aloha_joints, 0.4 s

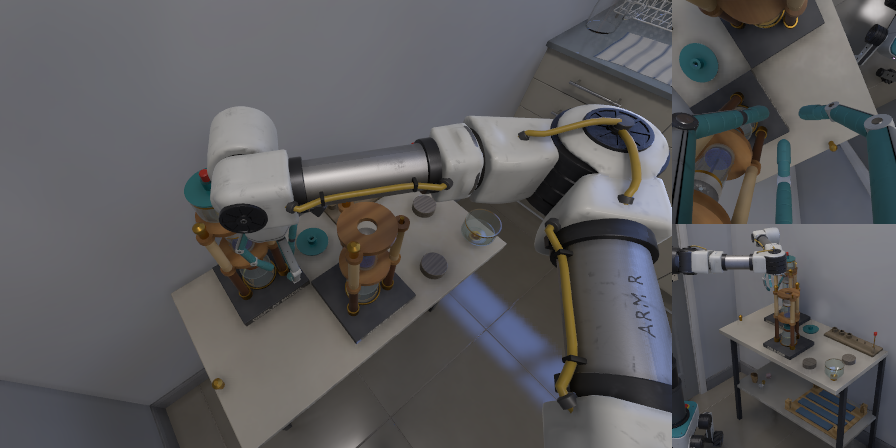R joints 73 96 -72 121 92 -88 -57, 385 -530 286, 2 1 -100, 13 99 2, 37, tips 0 -25 200, 21 12 199, -22 12 199. Torso joints 421. Base. Camera 188 -298 835, 19 -53 -83, -96 -28 -4
[1.270, 1.680, -1.257, 2.111, 1.601, -1.537, -1.001, 0.21, 0.000, -0.025, 0.200, 0.021, 0.012, 0.199, -0.022, 0.012, 0.199, 0.421, 0.000, 0.000, 0.000]

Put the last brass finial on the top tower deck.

[1.166, 1.466, -1.329, 2.128, 1.440, -1.428, -0.774, 0.21, 0.000, -0.025, 0.199, 0.021, 0.013, 0.199, -0.022, 0.013, 0.199, 0.421, 0.000, 0.000, 0.000]
